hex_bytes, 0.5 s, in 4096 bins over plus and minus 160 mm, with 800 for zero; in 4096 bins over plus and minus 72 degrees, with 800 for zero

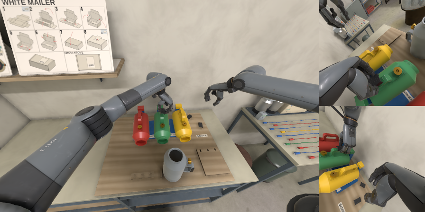R 297 388 484, 0 100 0, -50 0 87, 32, tips 17 23 124, 26 71 124, 6 71 125, -13 40 67. L 25 486 508, -27 96 -1, -96 -27 -4, 24, tips 17 -26 123, 25 -67 124, 6 -67 124, -13 -42 57. Base. Head -5 41. Camera 724, 0 66 75, 100 0 0

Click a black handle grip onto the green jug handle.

800800800800800800ABC80080080080080080080080080080080080080583485A83F7F980DE6E800800800800800800800800800800800800800800800800800
